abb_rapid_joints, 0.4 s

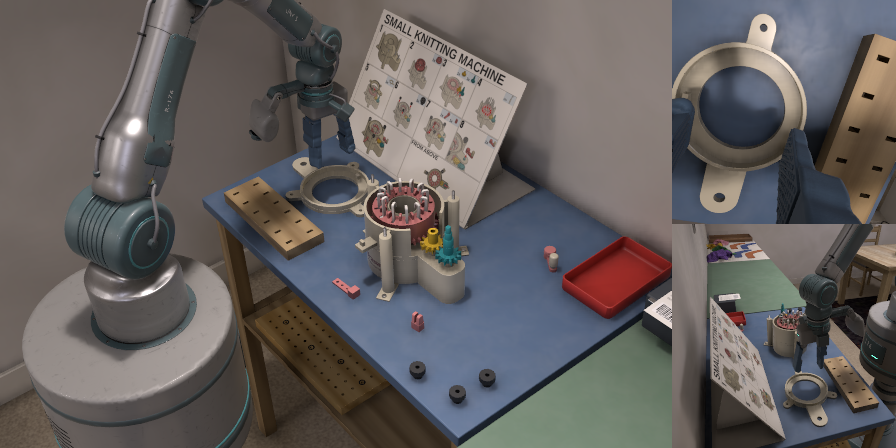R joints -18 32 108 2 45 -71, 505 159 106, -9 -1 -100, -99 4 9, 62. Torso joints 145. Base. Camera -309 -1098 1160, 43 64 -63, 79 -61 -8
MoveAbsJ [-17.9,31.8,107.9,1.8,45.3,-70.9], vmax, fine, tool0;
g_MoveTo 61.7;
Set_torso [145.2];
Set_base [0.0,0.0,0.0];

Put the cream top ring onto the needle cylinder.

MoveAbsJ [-25.6,41.4,98.6,4.4,45.5,-64.7], vmax, fine, tool0;
